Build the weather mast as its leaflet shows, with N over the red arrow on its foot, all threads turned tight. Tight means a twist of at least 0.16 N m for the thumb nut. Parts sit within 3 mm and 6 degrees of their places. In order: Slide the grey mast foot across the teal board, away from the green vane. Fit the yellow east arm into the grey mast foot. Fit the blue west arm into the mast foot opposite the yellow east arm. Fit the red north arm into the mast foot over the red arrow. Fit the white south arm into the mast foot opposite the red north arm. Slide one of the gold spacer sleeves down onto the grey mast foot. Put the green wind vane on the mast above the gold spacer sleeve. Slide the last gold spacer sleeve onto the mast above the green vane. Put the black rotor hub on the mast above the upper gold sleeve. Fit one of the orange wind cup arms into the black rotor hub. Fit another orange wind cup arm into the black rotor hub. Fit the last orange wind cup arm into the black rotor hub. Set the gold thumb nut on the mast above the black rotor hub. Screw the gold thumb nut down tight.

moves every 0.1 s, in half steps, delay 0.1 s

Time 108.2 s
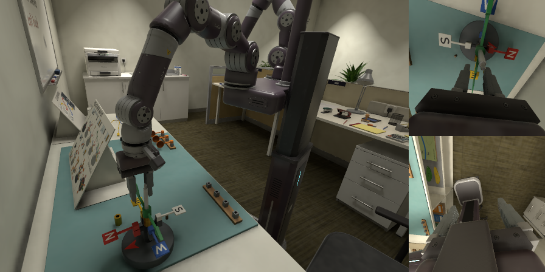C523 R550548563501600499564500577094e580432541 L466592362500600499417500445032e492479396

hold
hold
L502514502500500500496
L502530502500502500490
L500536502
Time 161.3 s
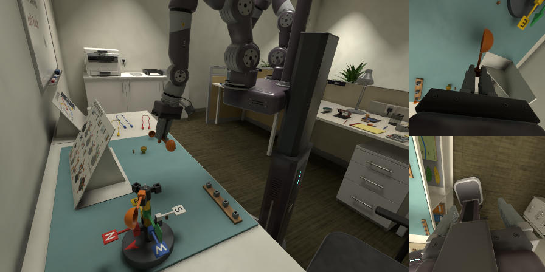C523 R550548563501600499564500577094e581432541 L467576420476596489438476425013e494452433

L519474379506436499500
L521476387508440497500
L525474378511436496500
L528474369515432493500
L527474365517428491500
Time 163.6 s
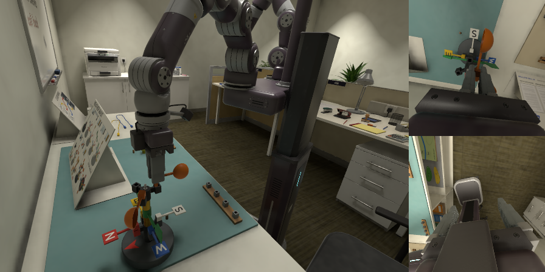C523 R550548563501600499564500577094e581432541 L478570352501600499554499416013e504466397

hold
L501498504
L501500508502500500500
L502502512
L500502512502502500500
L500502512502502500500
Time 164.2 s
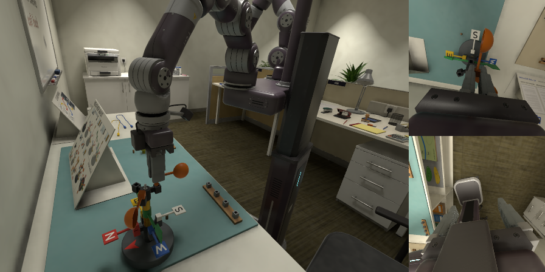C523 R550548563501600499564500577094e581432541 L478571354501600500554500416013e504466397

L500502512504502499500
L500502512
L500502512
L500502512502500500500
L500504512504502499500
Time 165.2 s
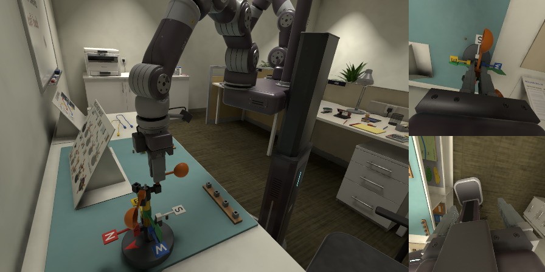C523 R550548563501600499564500577094e581432541 L478574358502600504552502414013e503467397

L500508502
L500510502
L502510502
L502508502
L502508502
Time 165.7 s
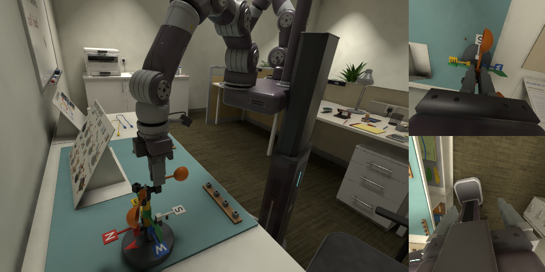C523 R550548563501600499564500577094e581432541 L478577358502600504552502415013e502469397

L503506504
hold
hold
L500500502500500498514
hold
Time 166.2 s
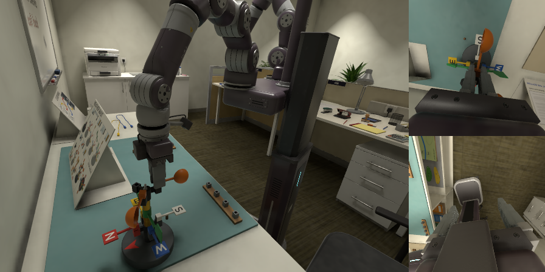C523 R550548563501600499564500577094e581432541 L478578358502600504552502415013e502470396

hold
L502498502
hold
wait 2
L500470502
L497446509500506502500
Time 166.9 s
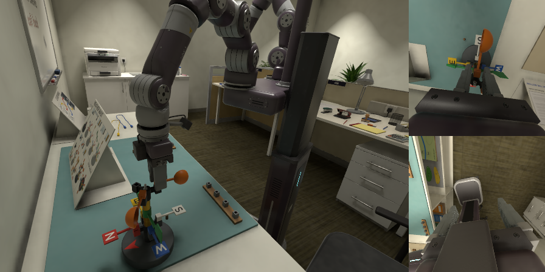C523 R550548563501600499564500577094e581432541 L478578358503600504552502415027e502470396

L492452544495524505500
L484474584487542508500
L477492612484556511500
L475504622484562511503
Re502500500 L476512626484564511500e479468563
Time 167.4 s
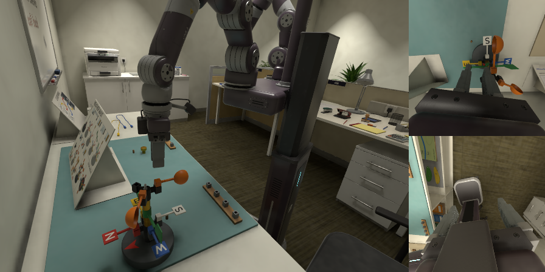C523 R550548563501600500564500577094e581432541 L475570373497600496527497404027e502457408

L476514626486564511500
L476516626488562510500
L476516628488564510500
L474516630490564510500
L471516635491562508500
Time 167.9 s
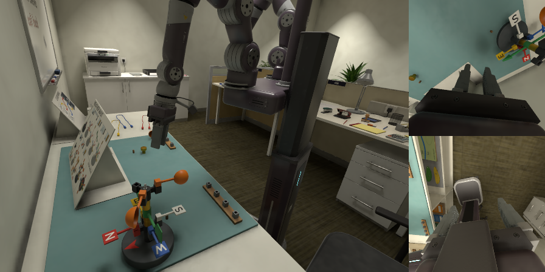C523 R550548563501600500564500577094e581432541 L469574405483598487471483406030e496452425

L473520637493564507500
L477522632495564507500
L479522632497564505500
L479522632499564504503
L477522632499564504500
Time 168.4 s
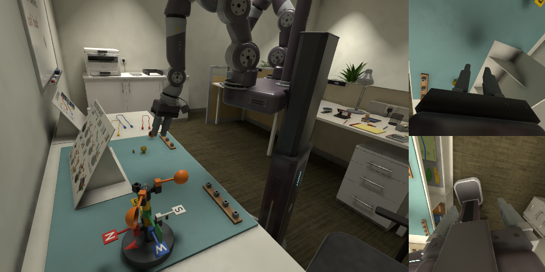C523 R550548563501600500564500577094e581432541 L462580440472596493426474438030e487456445

L479524632498564502500
L480524629496564501500
L481524631496564499500
L480526629495564495500
L480528629493564493500
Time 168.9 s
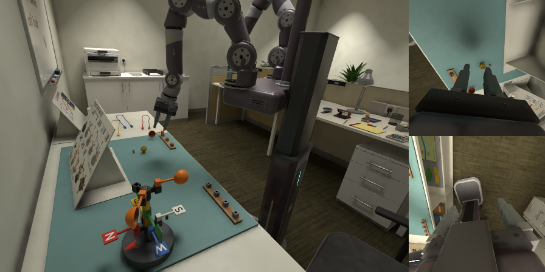C523 R550548563501600500564500577094e581432541 L456586474471596506405472489033e482462469

L484528627491564494500
L484528627490564492500
L484530627488564488500
L483530625485562486503
L488532626485564484500
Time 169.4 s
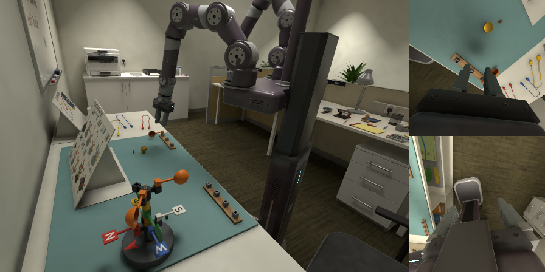C523 R550548563501600499564500577094e581432541 L451594507484598509413482546033e481472489

L487532622485562484500
L488538606487554486500
L491544585490544488500
L495546550497528492500
L497542519
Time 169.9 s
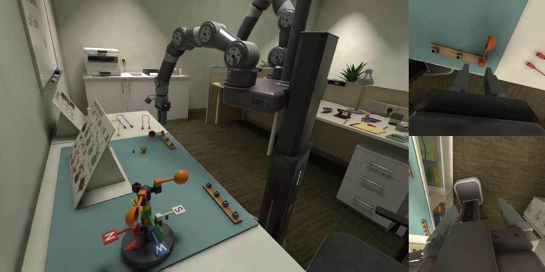C523 R550548563501600499564500577094e581432541 L448604537500600499446501584036e481493507

L498526502
hold
L502500498500500500500
hold
hold
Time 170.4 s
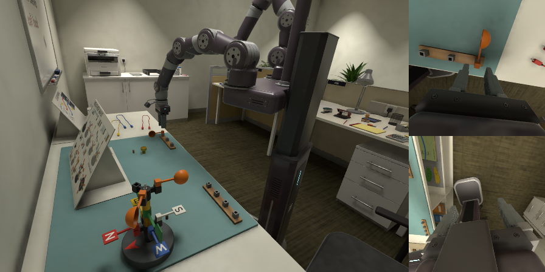C523 R550548563501600499564500577094e581432541 L447610539502600499451502587036e481501508

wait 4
L502498498
hold
L501496496
hold
L500498498
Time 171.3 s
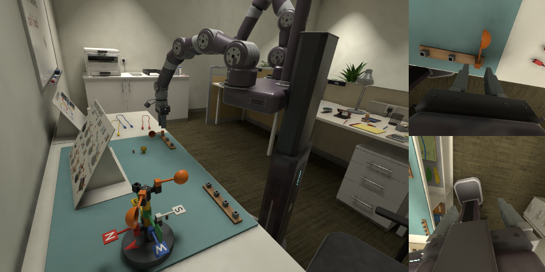C523 R550548563501600499564500577094e581432541 L447609539501600499451502587036e480500508

hold
L502506500
L502520500500500502500
L502530500
L502532500502500502500
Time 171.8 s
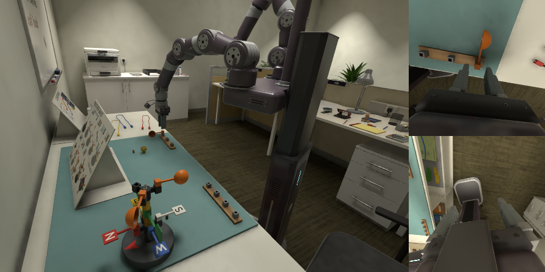C523 R550548563501600499564500577094e581432541 L447611539501600499451502587036e480502508

L500528500
L500522498
L502514498
L502504500
hold
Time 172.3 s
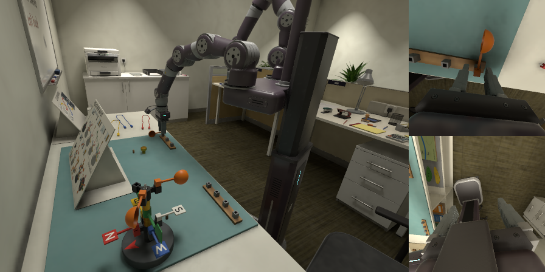C523 R550548563501600499564500577094e581432541 L447619539501600500451501587036e480509508

hold
hold
L500498498500500500474
hold
L502498500
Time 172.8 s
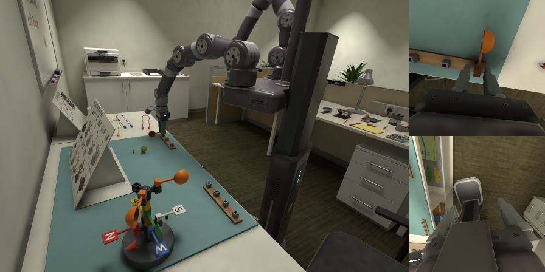C523 R550548563501600499564500577094e581432541 L447619539501600500451500587017e480509508

hold
hold
L502498498500500500496
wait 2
L502474498
L501448494500498500500
L501428482503484504500
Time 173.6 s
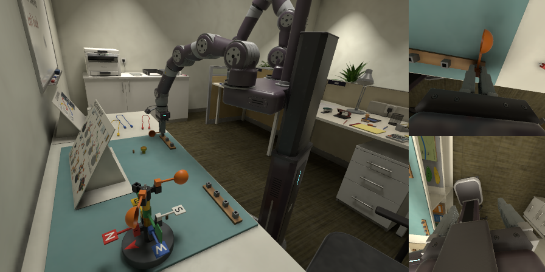C523 R550548563501600499564500577094e581432541 L447617539500600500451500587013e480507508

L504426463508468509500
L505436434517442513500
L507452411524422518500
L507462403525416518500
L508466409525420516500
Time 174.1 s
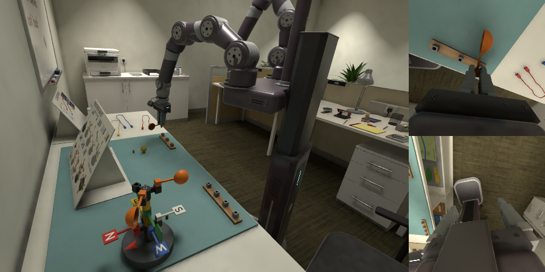C523 R550548563501600499564500577094e581432541 L447601526489599510422485560013e480483500

L508466407529420515500
L508464395533414513500
Re502500500 L510464384532406509500e494464432
L511464378531402503500
L512464374528400499500
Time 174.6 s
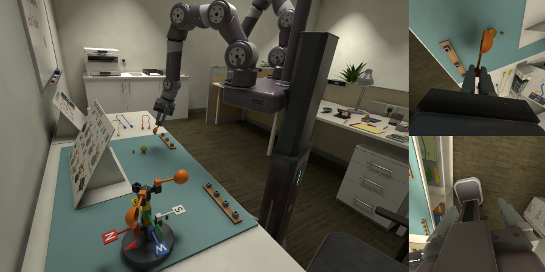C523 R550548563501600499564500577094e581432541 L450592500466592518407469483013e481471483

L514466374525400494500
L516468371524398488500
L520470371522398484500
L520470373519400480500
L521472376516402477500
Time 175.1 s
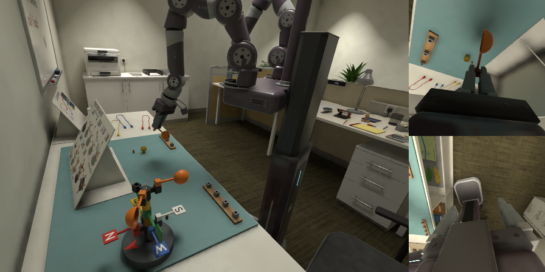C523 R550548563501600499564500577094e581432541 L453583466461592506458488410013e482462462

L523474378516402475500
L522472380516400475500
L522472380516402477500
L522474382515404479500
L522474382515402483500
